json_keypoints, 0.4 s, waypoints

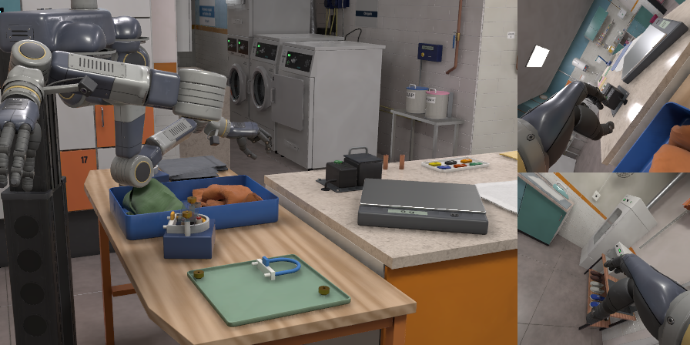R 83 -628 425, 0 -34 -94, 14 -93 34, 96, tips 15 -12 123, 21 106 124, 4 106 125, -13 107 122, -28 104 102. L 446 494 211, 46 36 -81, -87 2 -49, 33, tips 15 -23 124, 24 -71 125, 6 -71 125, -10 -40 66, -21 -39 60. Base. Camera 451 -1596 699, 0 97 -26, 100 1 1
{"right": {"points": [82.4, -587.0, 537.3, 74.6, -574.0, 404.9, 90.8, -681.9, 444.1], "thumb": [15.0, -12.0, 123.1], "index": [21.1, 105.7, 124.2], "middle": [4.0, 106.3, 125.3], "ring": [-12.5, 106.7, 121.6], "little": [-28.1, 104.4, 102.2]}, "left": {"points": [390.7, 450.7, 308.2, 423.1, 494.8, 198.1, 469.5, 493.8, 224.3], "thumb": [15.2, -22.6, 124.2], "index": [23.5, -70.8, 125.2], "middle": [6.3, -70.9, 125.2], "ring": [-9.6, -39.8, 66.3], "little": [-21.2, -39.1, 59.8]}, "base": [0.0, 0.0, 0.000]}

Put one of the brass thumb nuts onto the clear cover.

{"right": {"points": [82.2, -587.4, 537.2, 74.5, -574.2, 404.8, 90.6, -682.2, 443.9]}, "left": {"points": [462.6, 341.1, 308.4, 507.3, 368.7, 197.3, 551.5, 360.8, 225.8], "thumb": [15.1, -22.1, 124.2], "index": [23.6, -71.0, 125.3], "middle": [6.3, -71.4, 124.8], "ring": [-9.7, -39.5, 65.8], "little": [-20.9, -38.9, 60.4]}, "base": [-0.1, 0.2, 0.000]}
